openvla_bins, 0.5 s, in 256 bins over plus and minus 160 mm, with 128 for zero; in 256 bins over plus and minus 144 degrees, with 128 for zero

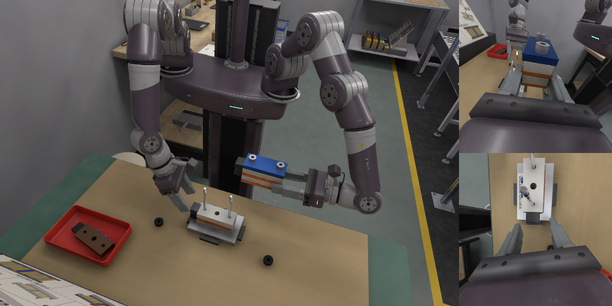R -123 132 852, 36 74 57, -13 65 -75, 56. L 134 75 803, -95 -18 27, 32 -61 72, 52. Base. Camera 784, 6 -74 -66

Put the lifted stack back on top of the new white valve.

91 136 126 126 88 110 146 101 132 121 128 128 128 113 128 128 128
